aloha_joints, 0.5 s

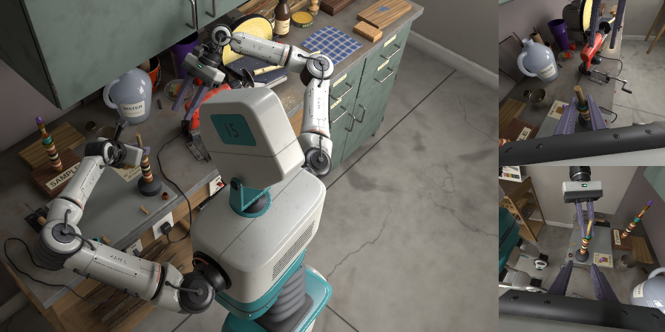R joints 117 58 -99 87 -43 79 125, 489 -194 257, 5 66 -75, 100 -8 0, 44. L joints 124 30 -117 99 -49 34 -19, 514 -36 203, 24 -67 -71, -94 -34 -1, 25. Torso joints 349. Base. Camera -377 598 1436, 38 -50 -78, -78 -63 2
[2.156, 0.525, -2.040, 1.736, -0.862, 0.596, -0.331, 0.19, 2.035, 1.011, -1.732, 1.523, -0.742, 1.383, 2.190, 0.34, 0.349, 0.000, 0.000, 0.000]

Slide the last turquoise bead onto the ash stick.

[2.161, 0.545, -2.043, 1.752, -0.866, 0.600, -0.334, 0.28, 2.036, 1.011, -1.732, 1.524, -0.742, 1.383, 2.191, 0.34, 0.349, 0.000, 0.000, 0.000]
